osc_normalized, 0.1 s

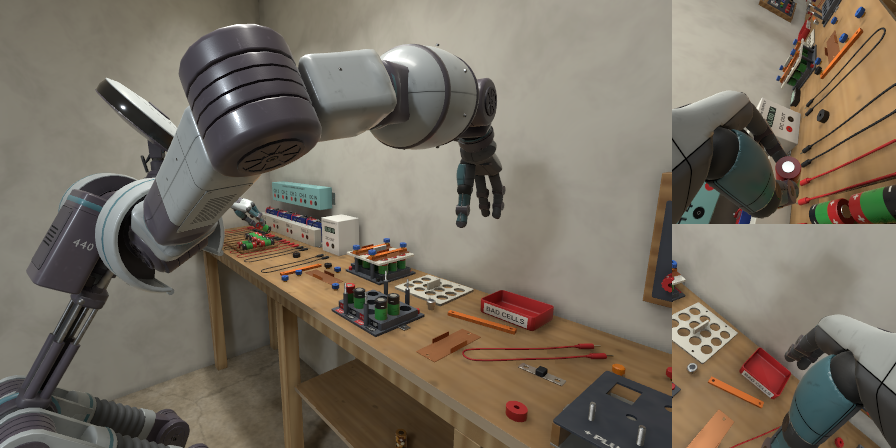R 583 -636 312, 0 0 -100, 100 0 0, 119, tips 21 -14 152, 30 130 154, 6 130 155. L 738 454 127, 56 -17 -81, -14 95 -29, 10, tips 22 -40 153, 23 -85 154, 8 -56 79. Base. Camera -193 -966 464, 70 69 -20, 70 -72 -3

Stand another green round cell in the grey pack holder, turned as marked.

[0.000, 0.000, 0.000, 0.000, 0.000, 0.000, -1.00, 0.000, 0.000, 0.000, 0.000, 0.000, 0.000, 0.000, 0.000, 0.000, -0.045, -0.165, 0.020, -0.019, 0.071, 0.034, 1.00, 0.000, 0.000, 0.000, 0.000, 0.000, 0.000, 0.000, 0.000, 0.000, 0.000, 0.000, 0.000]
